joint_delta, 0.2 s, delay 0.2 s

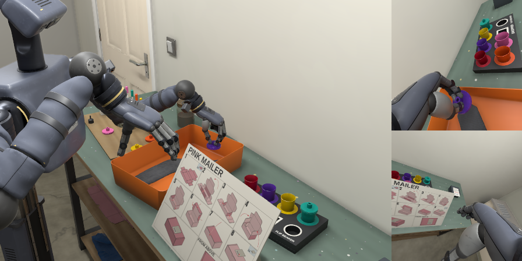R joints 89 54 -50 122 -99 100 -132, 459 -200 1321, 0 0 -100, 97 26 0, 96, tips 15 -12 123, 21 106 124, 4 106 125, -13 107 122, -28 104 102. L joints 0 41 14 119 37 -85 15, 466 410 1034, 0 1 -100, -99 -12 0, 6, tips 15 -37 124, 23 -57 125, 7 -59 125, -10 -43 56, -22 -42 51. Torso joints 831. Base. Camera 792 -974 1783, -24 86 -44, 96 26 -2

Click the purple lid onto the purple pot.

R499501500500500500500500 L694452333373451503493494t500486495i499507497m500508497r500500500l501500500 B500500500
